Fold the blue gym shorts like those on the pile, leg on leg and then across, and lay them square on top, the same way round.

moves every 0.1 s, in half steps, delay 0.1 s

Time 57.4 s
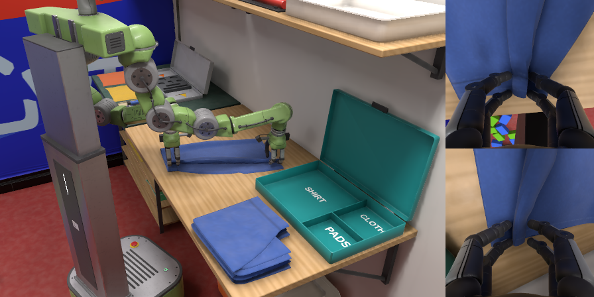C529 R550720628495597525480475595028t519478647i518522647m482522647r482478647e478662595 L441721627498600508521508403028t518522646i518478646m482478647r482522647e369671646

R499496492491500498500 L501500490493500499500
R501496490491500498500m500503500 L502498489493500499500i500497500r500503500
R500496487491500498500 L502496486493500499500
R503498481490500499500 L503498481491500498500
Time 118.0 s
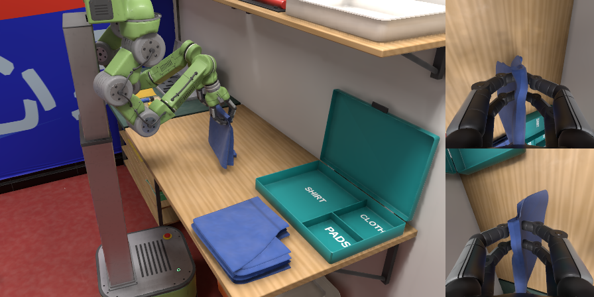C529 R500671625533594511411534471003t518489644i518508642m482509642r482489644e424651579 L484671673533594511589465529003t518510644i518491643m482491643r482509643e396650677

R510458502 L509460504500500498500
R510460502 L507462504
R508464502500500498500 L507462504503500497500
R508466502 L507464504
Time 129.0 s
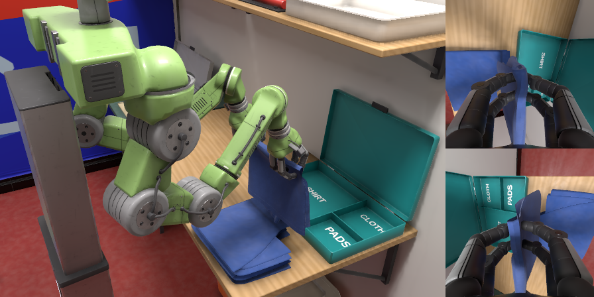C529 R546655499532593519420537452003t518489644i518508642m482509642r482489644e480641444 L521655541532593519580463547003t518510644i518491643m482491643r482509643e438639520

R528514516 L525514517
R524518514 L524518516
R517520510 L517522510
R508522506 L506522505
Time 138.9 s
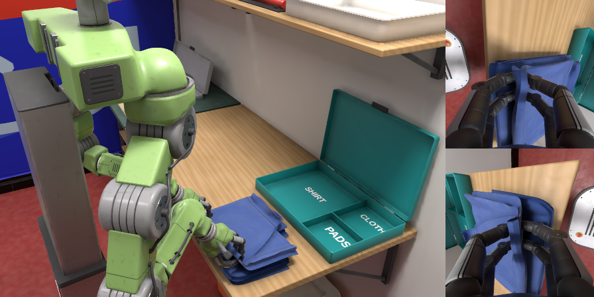C529 R504711473549582529430557458003t518489644i518508642m482508642r482489645e452649381 L478711516549582529570443542003t518510644i518491643m482491643r482509643e381653536

hold
L498498499
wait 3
R498498499t500523487i500470482m500470482r500535478 L500498500t501478488i500531482m500532480r500467480
R498496499t500519491i500475487m500476488r500529484 L500496500t501483492i500524488m500526486r500474486
Rt500516492i500479489m500479490r500526486 Lt500486494i500521490m500522489r500477489
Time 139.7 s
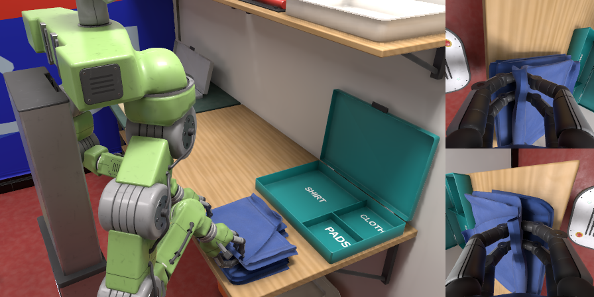C529 R503711473549582529429557458003t518489644i518508642m482508642r482489645e452649381 L478711516549582529570443542003t518510644i518491643m482491644r482509643e381653536

R500496500t500508497i500491497m500491497r500513494 L497496501t500494498i500509497m500511496r500489496
R500496500t500495501i500508502m500507502r500496500 L498496499t500506501i500493502m500494501r500506501
R500496500t500495502i500509504m500508504r500495502 L500496500t500506502i500492503m500493502r500507502
R500494500t500490501i500515503m500514503r500489501 L500496500t500510502i500487503m500488502r500512502
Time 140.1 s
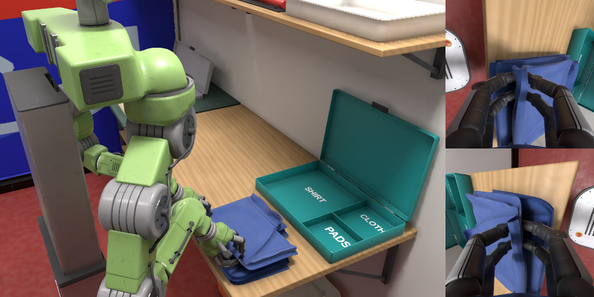C529 R503710473549582529430557458009t518486645i518511644m482512644r482487645e452649381 L478710516549582529570443542010t518514645i518488645m482487645r482512645e381653536

R500494500t500494501i500509502m500510502r500492501 L500494500t500507501r500508502
R500496500t500494500i500507500m500509500r500493500 L500494500t500506500i500493500m500492500r500508500
R500496500t500499500i500501500m500501500r500499500 L500494500t500501500i500499500m500499500r500502500
R500494500t500495500i500505500m500504500r500495500 L500494500t500504500i500496500m500496500r500505500
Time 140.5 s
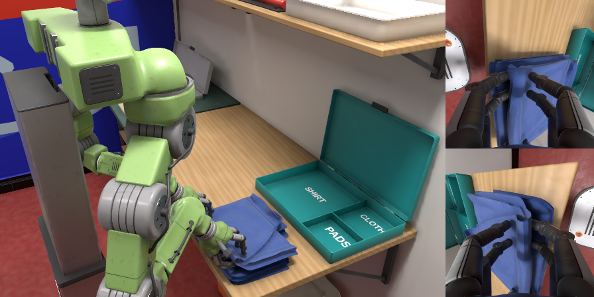C529 R503709473549582530430557458029t518477646i518523647m482524647r482477647e452649381 L478709516549582529570443542030t518523647i518477647m482477647r482522647e381653536

R498494499t500498500i500501500m500499500r500499500 L500494500t500502500i500499500m500499500r500501500
R498494499t500494500i500506500m500505500r500494500 L500494500t500506500i500494500m500495500r500506500
R500494500t500495500i500505500m500505500r500495500 L498494499t500505500i500494500m500495500r500506500
R498494499r500495500 L496494498r500505500
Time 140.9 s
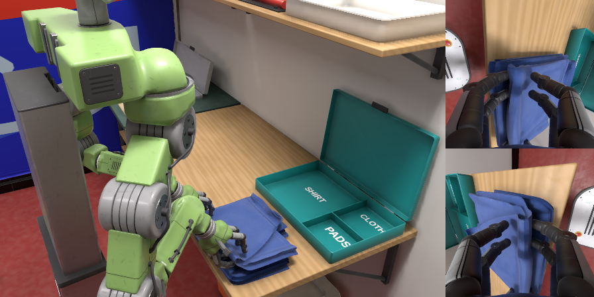C529 R503708473549582530430557458035t518474646i518525647m482525647r482475647e452648381 L478708516549582529570443542035t518526647i518475647m482474647r482525647e381652536

R495494497499500502500 L495494497499500502500
R487492494498500504500 L489494495498500504500
R483492490497500505500 L483494490497500505500
R479492488 L477492487
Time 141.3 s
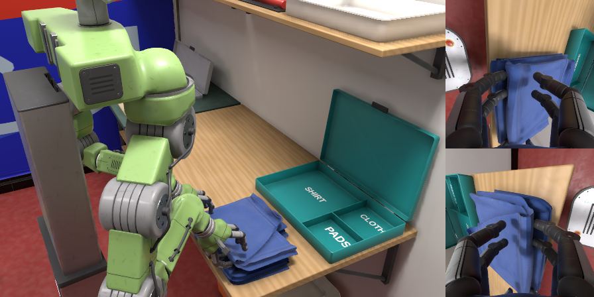C529 R501706472548583529429556457044t518470647i518530647m482530647r482470647e454647379 L476707515548583529571444543044t518530647i518470647m482470647r482530647e381652538

R476492486496500503500 L476490486498500504500
R476492486496500505500 L476490486497500505500
R476492486497500505500 L476492486497500505500
R479488488498500504500 L479490488497500505500
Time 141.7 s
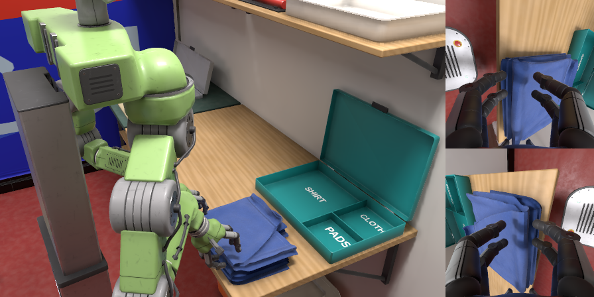C529 R496705469545585527427553456044t518470647i518530647m482530647r482470647e462645375 L471705512545585527573447543044t518530647i518470647m482470647r482530647e382650543

R483488490498500504500 L483488490497500505500
R487488494497500505500 L487488494497500505500
R490486497496500509500 L491486496495500506500
R493484497494500508500 L493484497494500508500
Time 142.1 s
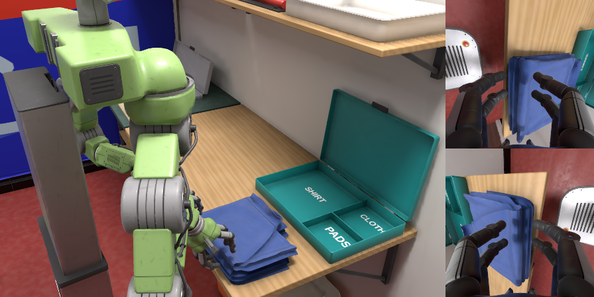C529 R493702467542587526425550455044t518470647i518530647m482530647r482470647e465643374 L467702510542587525575451544044t518530647i518470647m482470647r482530647e383649544

R493482497494500508500 L495482497496500509500
R493482497496500509500 L495482497496500509500
R496480498496500509500 L497480496495500506500
R496478498494500508500 L497478496495500506500
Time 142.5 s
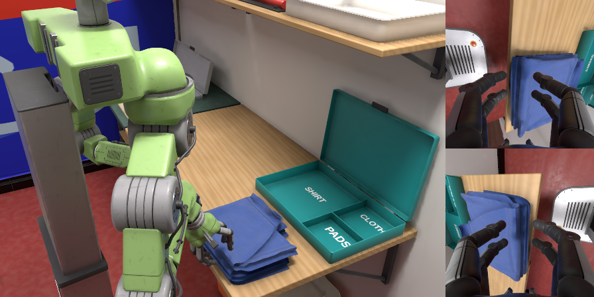C529 R491699466537590523422543454044t518470647i518530647m482530647r482470647e459643376 L466699509537590522578457546044t518530647i518470647m482470647r482530647e382648541

R496478498494500508500 L496478498496500509500
R499476497494500508500 L496476500496500509500
R498474499495500506500e481500513 L498476499496500509500e512550475
R498474499497500507500 L500474500496500509500
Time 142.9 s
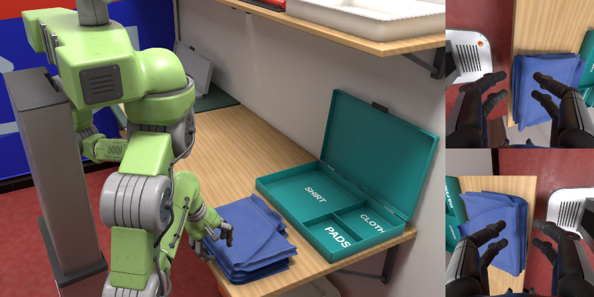C529 R491694465531593519420536452044t518470647i518530647m482530647r482470647e454643379 L465694508531593519580464548044t518530647i518470647m482470647r482530647e382651537

R500474500496500509500 L503472499496498509500
R502480501 L500480500
R499490502 L500490500498500504500
Re501520507
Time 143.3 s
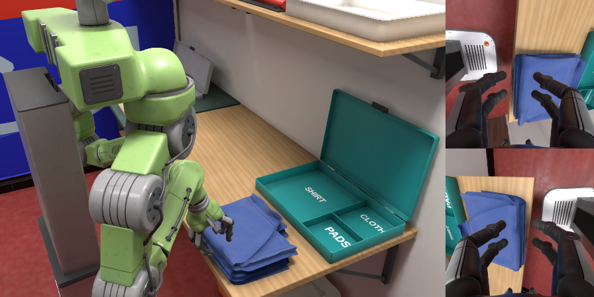C529 R490689465527595517419532451044t518470647i518530647m482530647r482470647e451644383 L465689508527595516581468549044t518530647i518470647m482470647r482530647e384653534

R502500501499500502500 L500500500500500500500
hold
hold
hold
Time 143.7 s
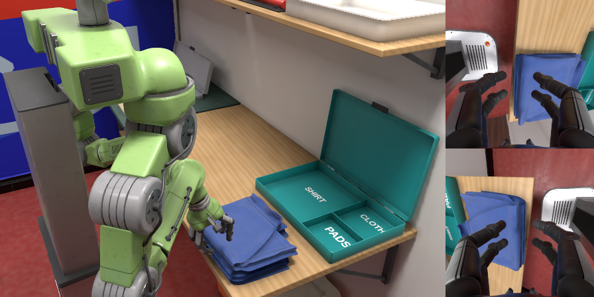C529 R490689465526595516419531451044t518470647i518530647m482530647r482470647e450645384 L464689508527595516582469549044t518530647i518470647m482470647r482530647e384653533

hold
L502500501
R502500501 L504502502
hold
R502500501
